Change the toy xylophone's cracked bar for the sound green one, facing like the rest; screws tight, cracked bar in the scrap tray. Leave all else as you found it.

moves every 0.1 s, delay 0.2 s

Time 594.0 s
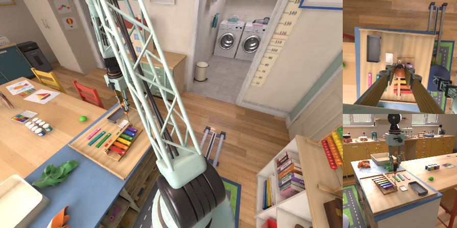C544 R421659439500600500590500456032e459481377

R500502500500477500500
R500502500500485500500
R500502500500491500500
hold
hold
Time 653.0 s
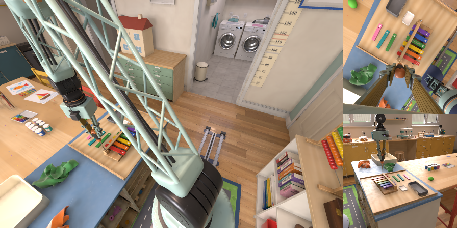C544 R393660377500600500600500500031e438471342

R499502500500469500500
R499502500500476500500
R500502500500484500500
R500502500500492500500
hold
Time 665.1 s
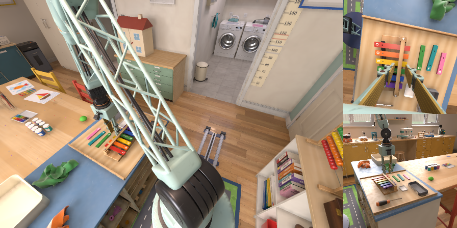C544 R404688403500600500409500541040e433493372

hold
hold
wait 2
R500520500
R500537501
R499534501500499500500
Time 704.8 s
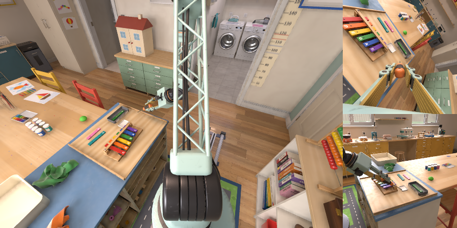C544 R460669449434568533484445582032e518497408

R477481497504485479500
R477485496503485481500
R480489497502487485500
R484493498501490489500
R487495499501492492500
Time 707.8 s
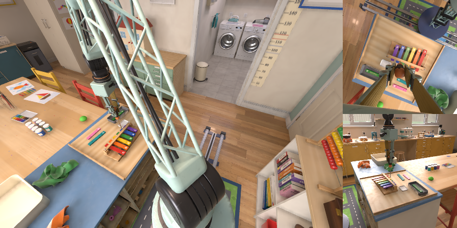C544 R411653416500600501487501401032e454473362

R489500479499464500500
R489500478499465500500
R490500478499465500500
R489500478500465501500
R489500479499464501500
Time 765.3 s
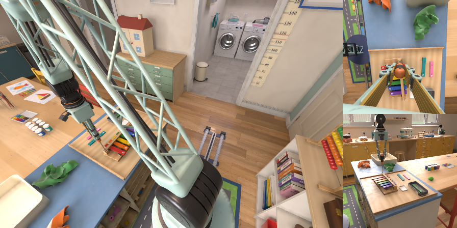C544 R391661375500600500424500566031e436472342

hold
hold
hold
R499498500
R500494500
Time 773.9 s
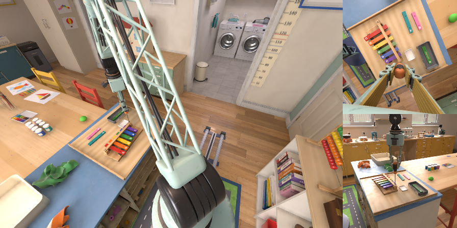C544 R419660438500600500467500595031e457482377

R500503501500541500500
R500503501501541500500
R501503501501541500500
R501503501500536500500
R501503500500529500500
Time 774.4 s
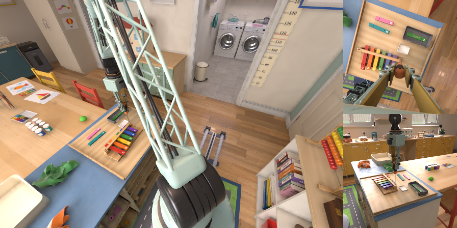C544 R419660439500600499543500590031e457482377

R501503500501521500500
R500503500500513499500
R500503500500506500500
hold
hold
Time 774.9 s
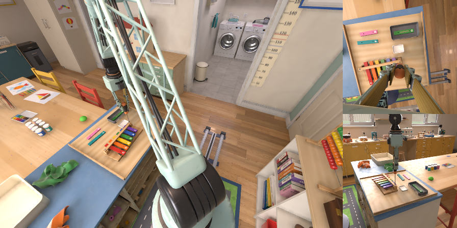C544 R419660439500600499570500571031e457482377

hold
R500500500
R500498500
R500496500
R500495500500497500500
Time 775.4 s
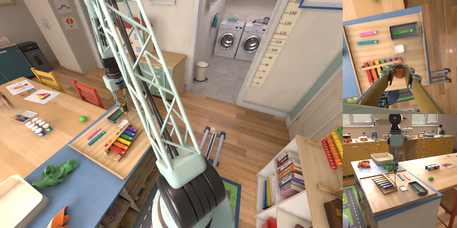C544 R419660439500600500571500571031e458482377

R500497499500483500500
R500499499500467500500
R500500499500460500500
R500500499500460500500
R500500499500460500500
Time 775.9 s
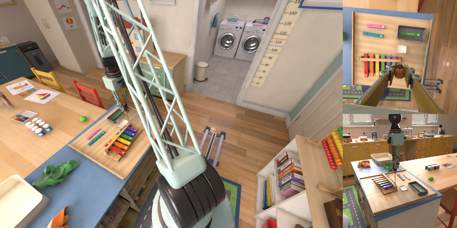C544 R419658438500600500536500593031e458481376

R500500499500460500500
R500500499500459500500
R500500500500459500500
R500500500500460500500
R500500499500461500500
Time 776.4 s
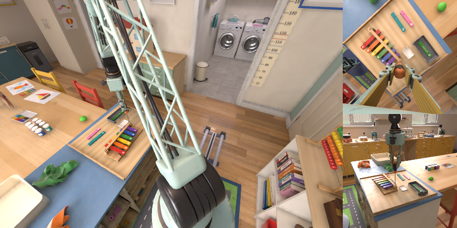C544 R419659438500600500460500591031e458481376

R501500499500461500500
R501499499500461500500
R501499500500461500500
R501500500500461500500
R501500500500461500500
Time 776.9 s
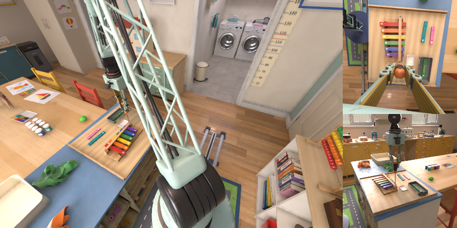C544 R419658438500600500411500546031e458481376

R501500500500462500500
R501500500500461500500
R501500500500461500500
R501500501501461500500
R500499501501462500500
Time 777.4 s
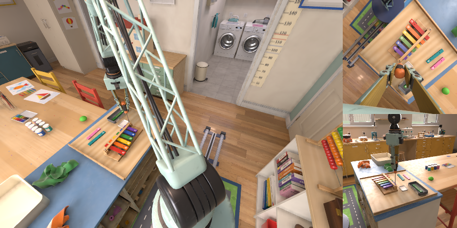C544 R420659438500600500406500465031e458481376

R500499500500461500500
R501500500500461499500
R501500501500461500500
R500500501500461500500
R500500501500461500500
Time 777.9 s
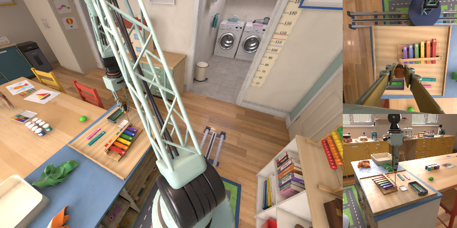C544 R420659438500600500455500411031e459481376

R500500501500461500500
R500500501500462500500
R500499501500461500500
R500500501500461500500
R500500500500461500500
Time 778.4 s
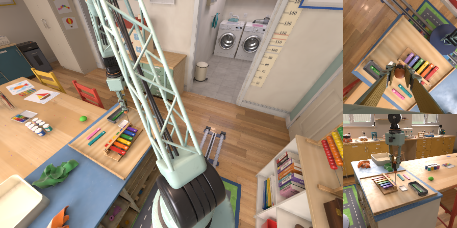C544 R420659438500600500528500404031e459481376

R499500500500465500500
R499500500500471500500
R500500501500479500500
R500500501500486500500
R500499500500493501500
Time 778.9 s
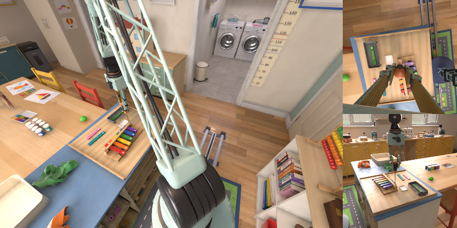C544 R420659439500600500575500434031e458481376

hold
hold
R500500500500500500500
hold
R500500500
R501501500
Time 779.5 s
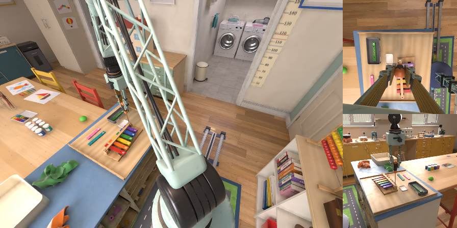C544 R420659439499600500581500442031e459481377

R501503500
R500506500
R500506500500510500500
R501503499500526499500
R501503499500536500500
R501503499500539500500
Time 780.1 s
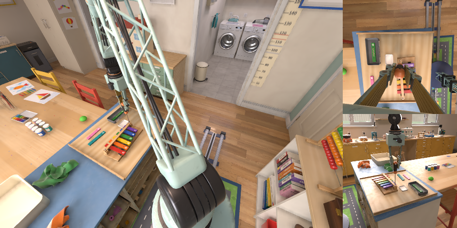C544 R420660439499600500574500433031e458482377

R500503499500540500500
R500503500499540500500
R500503499500540500500
R500503499500539500500
R499503499500539500500
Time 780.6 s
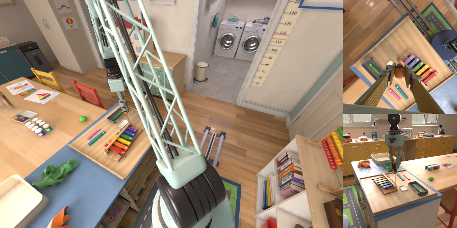C544 R421660438500600500517500401031e458482377

R499503500499539500500
R500503499500540500500
R500503499500540501500
R500503499500540500500
R499503500500540500500
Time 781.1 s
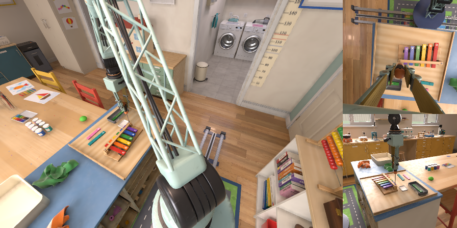C544 R420660438500600500445500417031e458482377

R499503499500540500500
R499503499500539500500
R499503500500539500500
R499503500499540500500
R499503500500540501500
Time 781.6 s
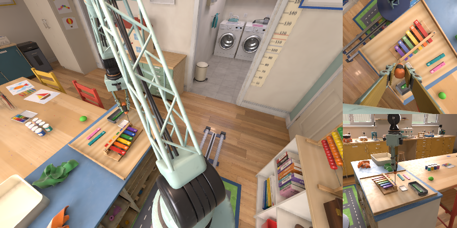C544 R420660437500600501403500477031e458481376

R499503500500540501500
R498503501500540500500
R498503501500539500500
R499503500500539501500
R500503500501540501500
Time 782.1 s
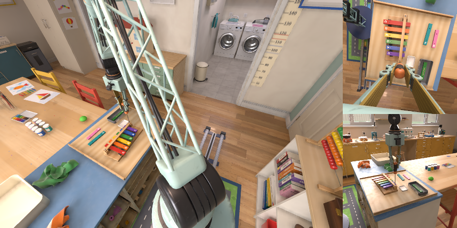C544 R419660438501600500417501556031e457482377

R499503501500540501500
R499503502500540500500
R500503501500541500500
R500503501501542500500
R500503501501542500500
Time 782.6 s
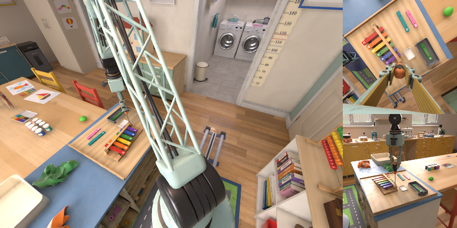C544 R419660438501600499478501598031e457482377

R500503502500541500500
R500503501501540500500
R501503501501534500500
R500503501501527500500
R501503501500518500500
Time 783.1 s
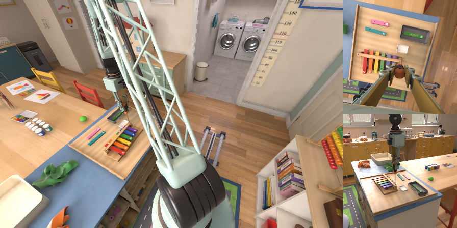C544 R419660438500600499547501588031e457483377

R500503500500510500500
hold
R500503500
hold
hold
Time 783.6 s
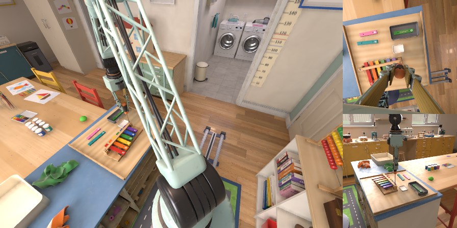C544 R419660439500600499571500571031e457482377

R500500500
R500498500
R500496500
R500495500501498500500
R500497500500483500500
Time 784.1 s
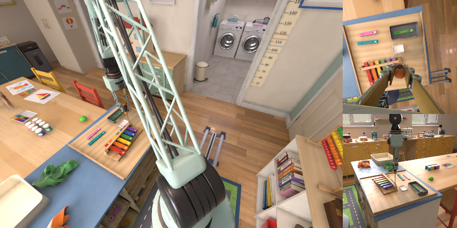C544 R419659439500600499571500571031e458482377

R500499499500467500500
R500500499500460500500
R500499499500460500500
R500500499500460500500
R500500499500459500500
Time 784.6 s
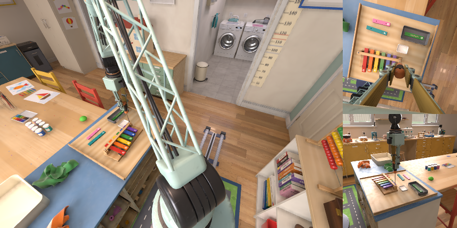C544 R419659438500600500521500598031e458481376

R500500499500459500500
R500499500500460500500
R500500500500460500500
R501500499500460500500
R501500499500461500500
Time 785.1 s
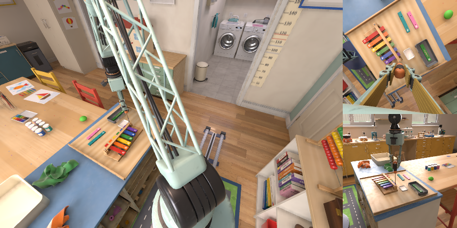C544 R419659438500600500453500588031e458481376

R501500500500461499500
R501500500500461499500
R500500500500461500500
R501499500500461500500
R501499500500461500500
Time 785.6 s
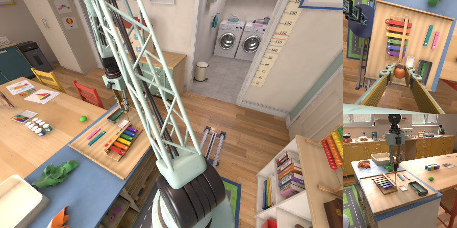C544 R420659438500600500405500532031e458481376

R501500500500461500500
R501500500500461500500
R500500500500462500500
R500500500500462500500
R501500501500461500500
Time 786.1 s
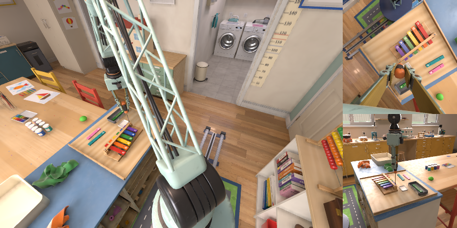C544 R420659438500600500412500452031e458481376

R501500501500461500500
R500499501500461500500
R500500501500461500500
R500500501500461500500
R500500501500461500500
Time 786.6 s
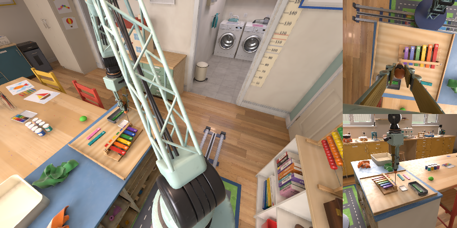C544 R420659438500600500462500408031e459481376

R500499500501461500500
R500500500501461500500
R500500500500461500500
R500500501500461500500
R500500501500465500500
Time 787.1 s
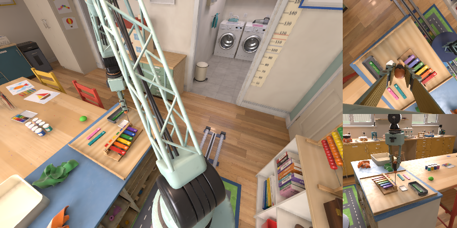C544 R420659438500600500542500409031e458481376

R500499501500471500500
R499500500500479500500
R500500500500487500500
R500500500500493500500
hold
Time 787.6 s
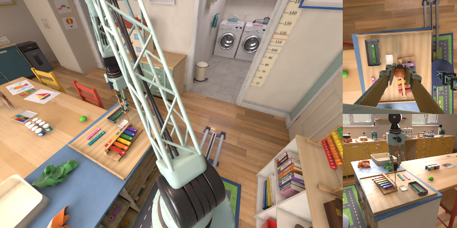C544 R420659439500600500580500440031e458481377

hold
R500500500500500500500
R500501500
R501502499
R501504499
R500505500500502500500
R500504500500516500500
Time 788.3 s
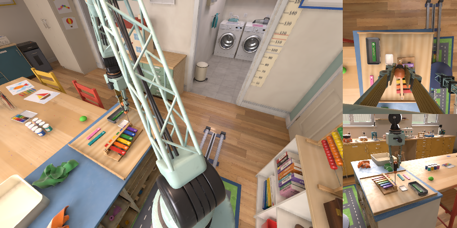C544 R420659439500600500581500442031e458482377

R501503499499531500500
R501503499500539500500
R501503499500540500500
R500502499499540500500
R500502499499539500500
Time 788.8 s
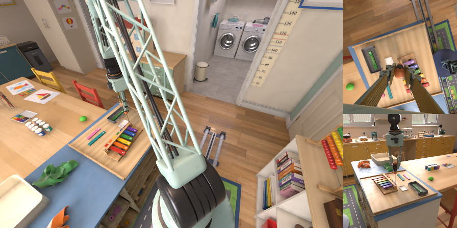C544 R420660438499600501553501415031e458482377

R500502499499539500500
R500502499499539500500
R499502499499540500500
R499502499500540500500
R499502499500538500500
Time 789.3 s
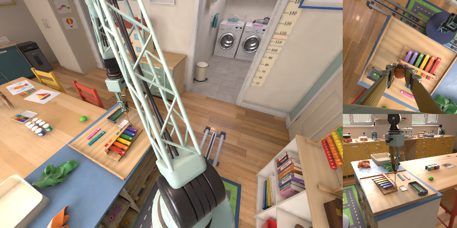C544 R421660438500600500474500404031e458482377

R500502500499528500500
R500502500499518501500
R500502500500514500500
R500502499500514500500
R499502500500514500500
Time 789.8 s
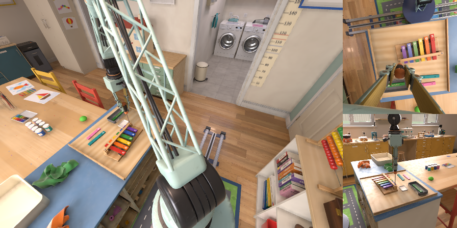C544 R420660438500600500428500431031e458482377

R500502500500513500500
R500502500500519500500
R499502500500530500500
R499502500500537500500
R499502500500539500500
